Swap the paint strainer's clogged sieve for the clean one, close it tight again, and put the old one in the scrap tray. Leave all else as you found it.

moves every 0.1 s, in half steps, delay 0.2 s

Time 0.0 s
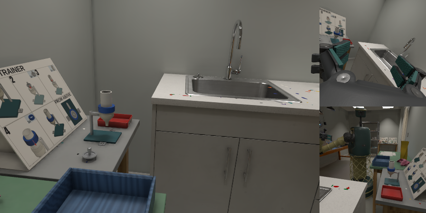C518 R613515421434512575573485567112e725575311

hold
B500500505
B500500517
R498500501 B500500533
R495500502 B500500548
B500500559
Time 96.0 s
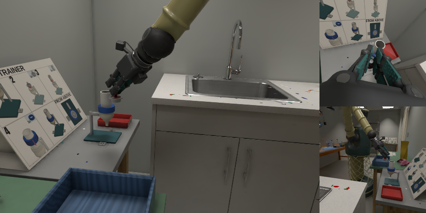C518 R467547446442566548564501577011e572419384

R492524606503508501500
R481536600501508502500
R472544595500506500500
R464552588502506499500
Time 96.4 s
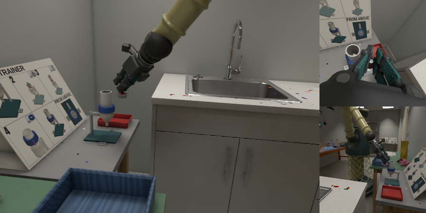C518 R466552470444566550568501574011e568428394

R460560579503506501500
R461570565501506502500
R466576552501506502500
R475570533e463564531
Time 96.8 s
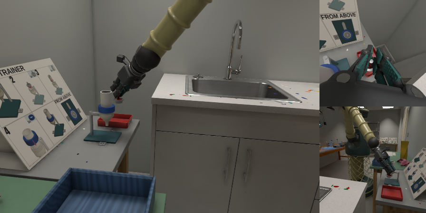C518 R458565488447566553571501571011e556444404

R487554515503502501500e479546522
R494528501e493526514
Re498508505
hold
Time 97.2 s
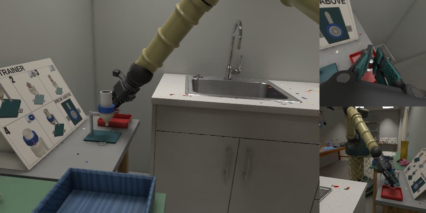C518 R454577493448566554572500569011e551454409

hold
hold
hold
R500514500
R500530500
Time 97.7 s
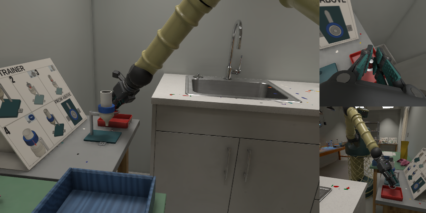C518 R454577493447566554572500569011e551454409

R500540500
R499536498
R499526498
R499514498
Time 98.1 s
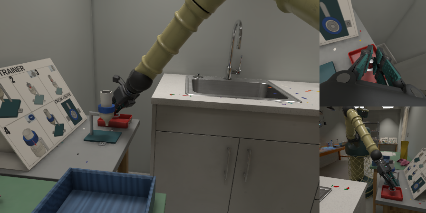C518 R454584493448566554572500569011e551460412

R499506498
R502502499500500500524
hold
hold
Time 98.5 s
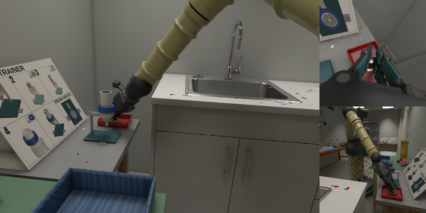C518 R454587493447566554572500569011e551462414

R497498499
hold
R499498498
hold
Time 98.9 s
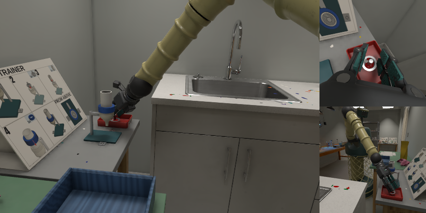C518 R454587493448566554572500569036e551462413

hold
R503478497
R507454490500500500534
R515432480
R527424471
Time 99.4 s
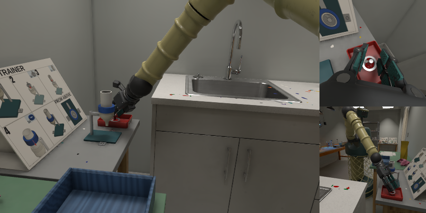C518 R455585493447565554572500569036e552458412

R532422464
R535430461
R530444465
R522462475
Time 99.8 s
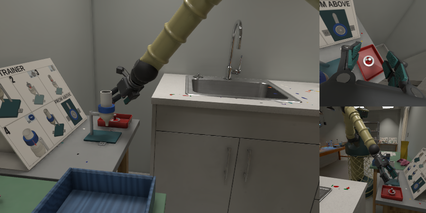C518 R461568486447565554572500569070e560443404

R512482488
hold
hold
hold
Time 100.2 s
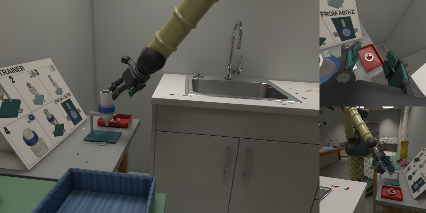C518 R465561482447565554572500569070e563437401

R499498498
hold
hold
hold
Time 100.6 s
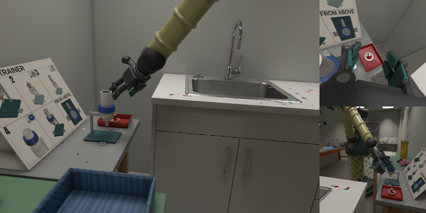C518 R465562482448566554572500569070e563437401

hold
hold
hold
hold
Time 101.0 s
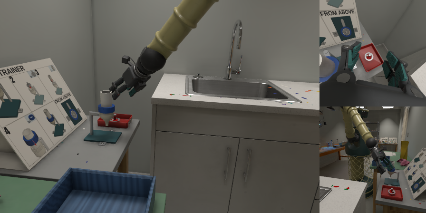C518 R465562482448566554572500569070e563437401

hold
hold
hold
